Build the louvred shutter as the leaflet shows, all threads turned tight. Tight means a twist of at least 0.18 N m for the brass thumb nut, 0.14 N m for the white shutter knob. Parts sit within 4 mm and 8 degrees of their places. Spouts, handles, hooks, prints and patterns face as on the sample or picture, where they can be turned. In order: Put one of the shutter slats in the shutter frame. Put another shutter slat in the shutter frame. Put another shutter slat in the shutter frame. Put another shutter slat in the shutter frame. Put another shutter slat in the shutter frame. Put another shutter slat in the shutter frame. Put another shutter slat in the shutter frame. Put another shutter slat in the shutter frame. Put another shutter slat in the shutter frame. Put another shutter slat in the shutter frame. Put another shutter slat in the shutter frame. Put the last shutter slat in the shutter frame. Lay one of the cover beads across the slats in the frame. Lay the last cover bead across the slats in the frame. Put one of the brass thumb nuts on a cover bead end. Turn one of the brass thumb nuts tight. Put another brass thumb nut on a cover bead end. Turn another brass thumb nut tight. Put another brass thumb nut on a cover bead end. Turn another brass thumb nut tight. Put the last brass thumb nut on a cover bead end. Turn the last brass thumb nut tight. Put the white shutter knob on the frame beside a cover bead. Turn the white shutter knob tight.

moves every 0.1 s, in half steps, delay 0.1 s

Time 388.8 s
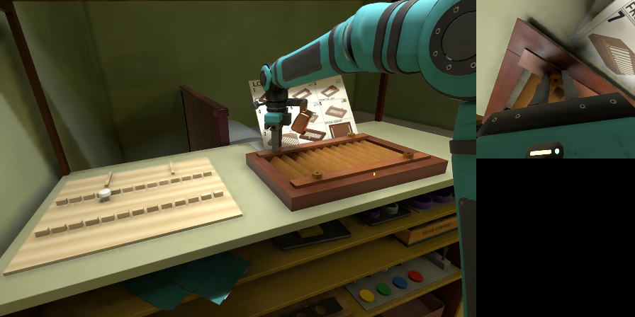C521 R528575447500600500545500589025

R501496497498554501500
R500496497498552501500
R500498497498538501500
hold
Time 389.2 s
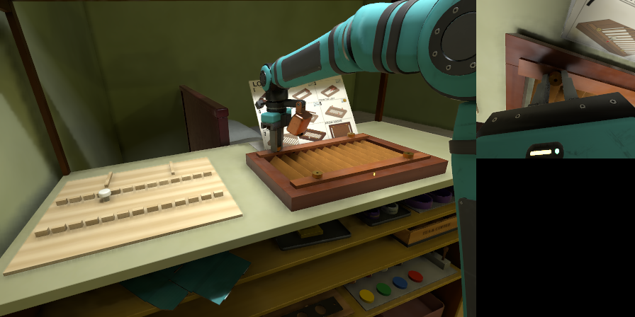C521 R528575447500600500569500572024

hold
hold
R503498497500502500500
hold
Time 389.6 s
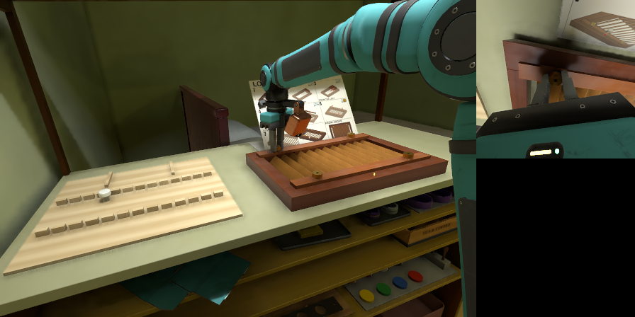C521 R528575447500600500575500566024

R501498498500504500500
R501498498500510500500
R501498498500512500500
hold
hold
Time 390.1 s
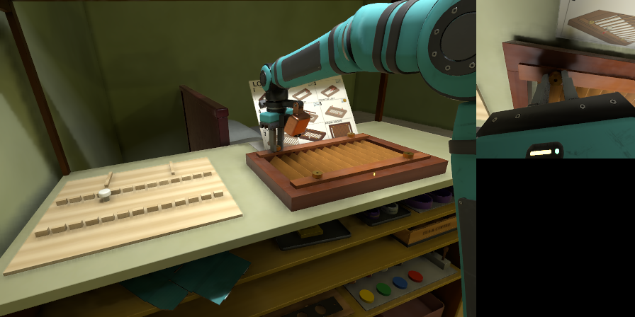C521 R528575447500600500578500563024

hold
hold
R502498497500502500511
hold
hold
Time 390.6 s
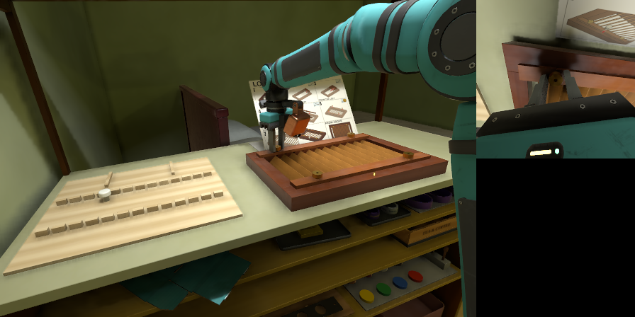C521 R528575447500600500578500562035

R501496498
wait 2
R500494497500496500500
R500490497500488500500
R501480498500476500500
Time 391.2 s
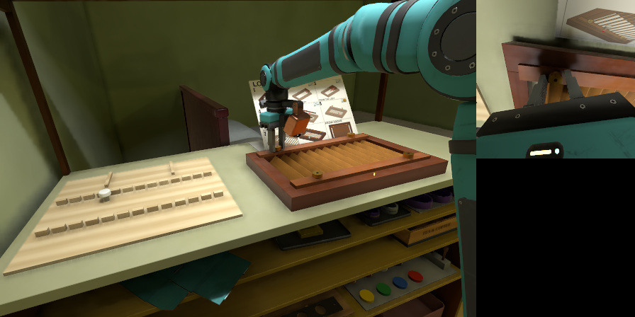C521 R528575447500600500578500562035

R501470498502464501500
R501462498502456501500
R499458496501450501500
R491464490500448500505
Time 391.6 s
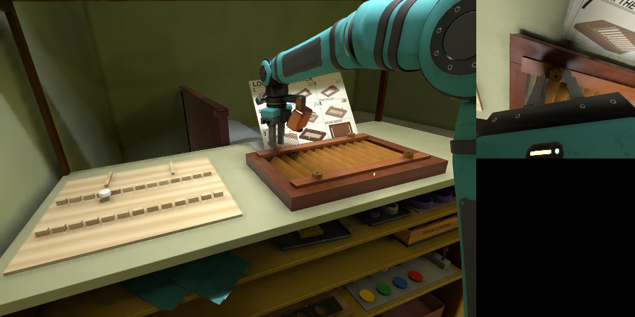C521 R527571447500600500565500576035

R481472482500448500500
R468482471500448500500
R455490462500448500500
R443494452500448500500
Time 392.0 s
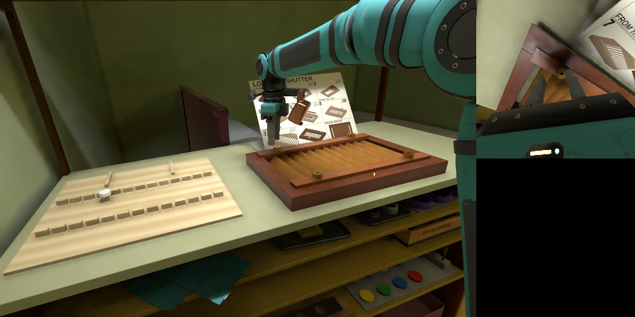C521 R524567445500600500541500591040

R435498446500448500500
R432500444500448500500
R431500445500448500500
R428498447500450500500
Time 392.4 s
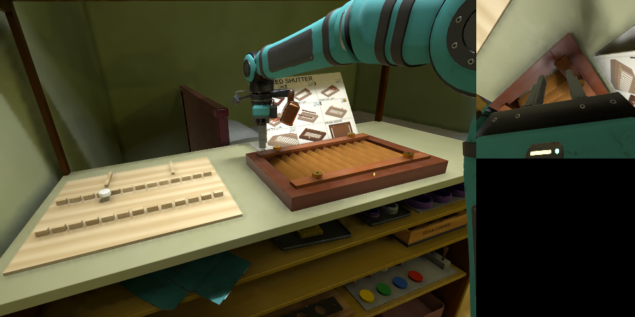C521 R514567436500600500513500599040

R425498449500450500500
R423498452500450502500
R422500456500448502500
R420498460500448502500
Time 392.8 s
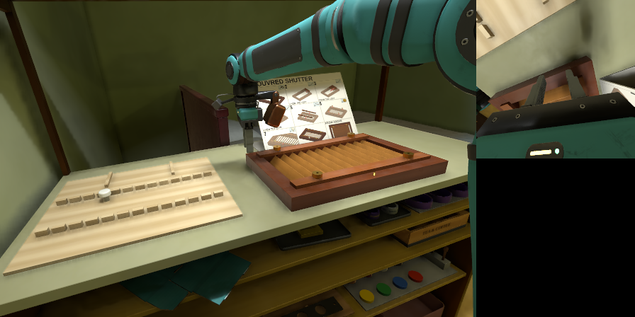C521 R502567429500600500485500599040

R417500466500448500500
R415498469500448500500
R415500470500448500500
R417498471499448502500
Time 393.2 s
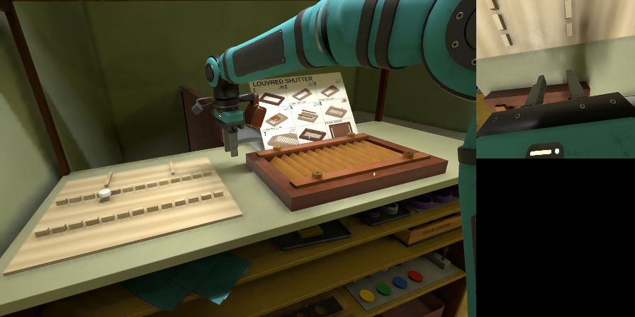C521 R488567424501600500457500590040

R416498470499448502500
R416498472499448502500
R415500471500450500500
R415498473502450501500
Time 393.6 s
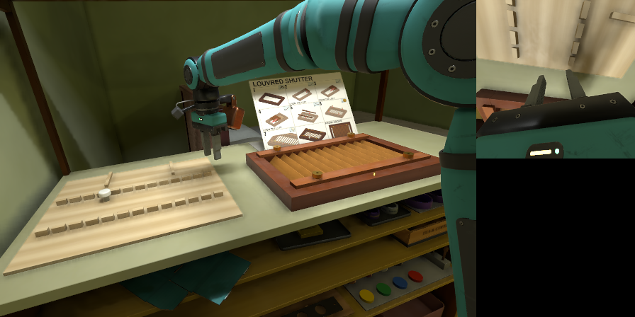C521 R475567419500600500433501574040

R415498470501448501500
R415498472501448501500
R415500472498448501500
R415498473498448501500
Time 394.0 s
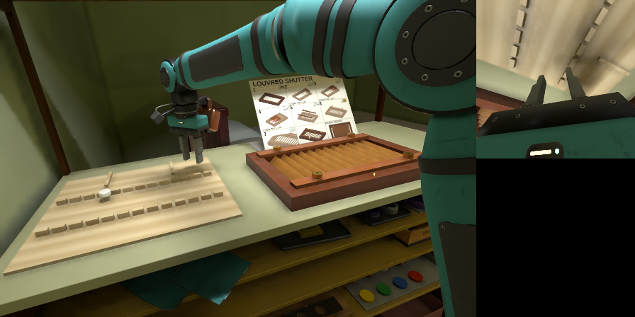C521 R461568415501600500415500552040

R417498471498450501500
R415498470501448502500
R416498471501450502500
R416498472501448502500
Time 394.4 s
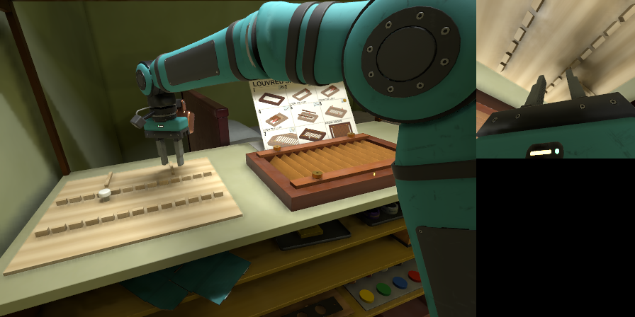C521 R447568411500600500403500526040

R416498472500448500500
R414500471500448500500
R415498471500448500500
R416500471500450502500
